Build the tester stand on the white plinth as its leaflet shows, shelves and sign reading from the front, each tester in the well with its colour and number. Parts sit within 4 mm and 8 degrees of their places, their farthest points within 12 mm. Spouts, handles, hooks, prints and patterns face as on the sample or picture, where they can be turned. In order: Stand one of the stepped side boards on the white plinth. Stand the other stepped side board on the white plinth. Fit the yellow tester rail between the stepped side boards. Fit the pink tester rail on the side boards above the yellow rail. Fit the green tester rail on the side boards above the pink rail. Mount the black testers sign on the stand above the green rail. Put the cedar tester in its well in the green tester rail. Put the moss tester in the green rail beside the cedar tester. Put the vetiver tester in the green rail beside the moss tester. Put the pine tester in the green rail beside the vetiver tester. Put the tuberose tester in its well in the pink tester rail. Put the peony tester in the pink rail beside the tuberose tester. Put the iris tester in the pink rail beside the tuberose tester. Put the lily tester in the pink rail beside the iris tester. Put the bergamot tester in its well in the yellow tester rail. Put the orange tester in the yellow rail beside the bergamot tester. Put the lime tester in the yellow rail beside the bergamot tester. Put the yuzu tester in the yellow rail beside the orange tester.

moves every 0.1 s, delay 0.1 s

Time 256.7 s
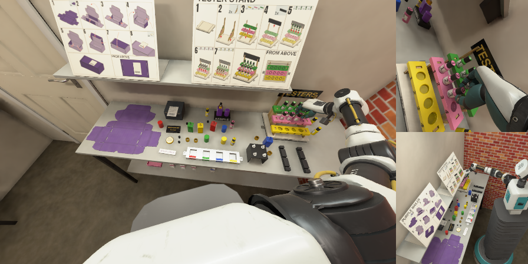C555 R647639379513596525447486584015t515527625i515568626m507545564r490543557l478541552e610579284 E486555

Rt500499500m499499507r500497504l501498505
Rm499501506r500498504l501499504
Rm500500502r500500503l501499504
R498492498m500500502r500501503
R499482498m500501502r500500502
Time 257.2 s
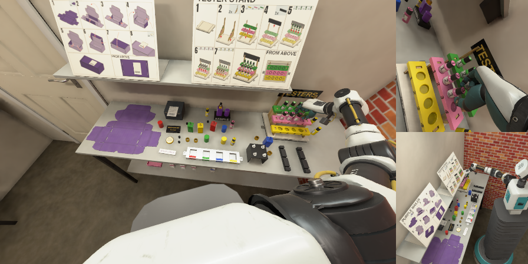C555 R647639379513596525447486584017t515524625i515570626m506543572r490541563l479539559e610578284 E486555

R491475498498503501500m500501502l500500501
R476474499494507504500r500499501
R461481500491511507500
R452490501491515508500r500500501
R448500503492518509500
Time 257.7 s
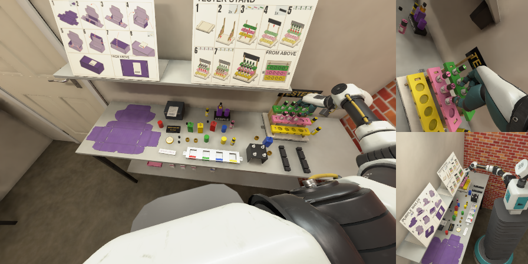C555 R636630379509598515457490590017t515524625i515570626m506543574r490540565l478539560e616571276 E486555

R446508503494520509500
R445514503497522509500
R446518502499524509500
R445520501501526510500
R445521500503527509500
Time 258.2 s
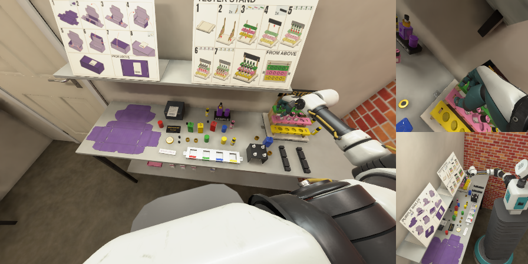C555 R613635380499600507489493599017t515524625i515570626m506543574r490540566l478539560e614581273 E486555

R445519500503528508500
R445517501503529508500
R444515502503531508500
R444514502502532507500
R444512502501532507500
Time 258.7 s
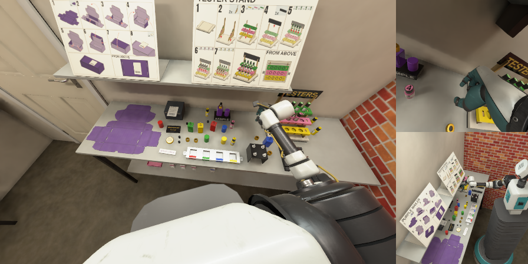C555 R582645382488598516543491590017t515524625i515570626m506543574r490540566l478539560e581617273 E486555

R444511502500531507500
R449508502499529506500
R457506502498524506500
R470505502499517505500
R486508500
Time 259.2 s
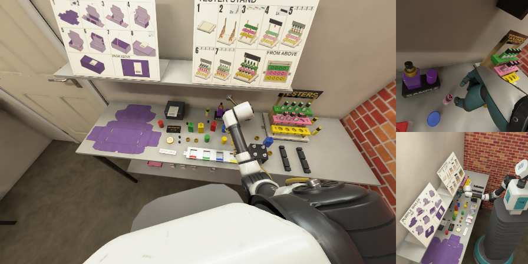C555 R559650383485597521581499559017t515524625i515570626m506543574r490540566l478539560e548624280 E486555

R497508499
R501504499500500500500
hold
R499498499
hold
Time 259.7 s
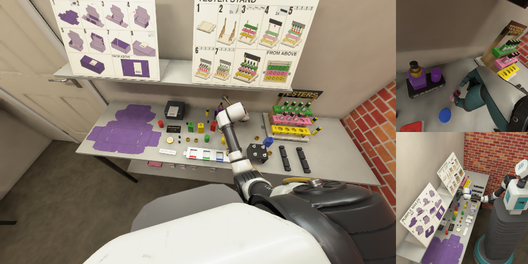C555 R557653384485596522583500556017t515524625i515570626m506543574r490540566l478539560e547625280 E486555

hold
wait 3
R500499500
R501499500
hold
hold
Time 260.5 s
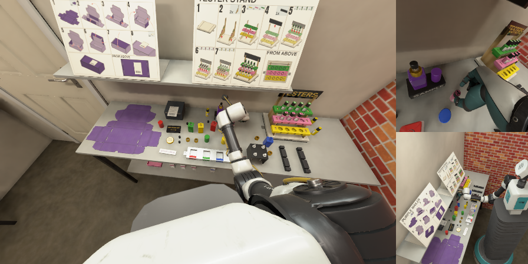C555 R557653384485596522583500556017t515524625i515570626m506543574r490540566l478539560e547624280 E486555

hold
R500503500
R500509500
R500513500
R500513500
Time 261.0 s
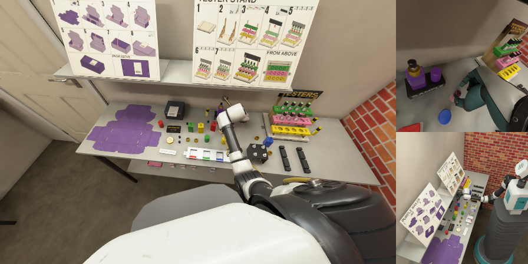C555 R557657384485596522583500556017t515524625i515570626m506543574r490541566l478539560e547625280 E486555

R500511500500500499500
R499507500
R499503499
hold
hold
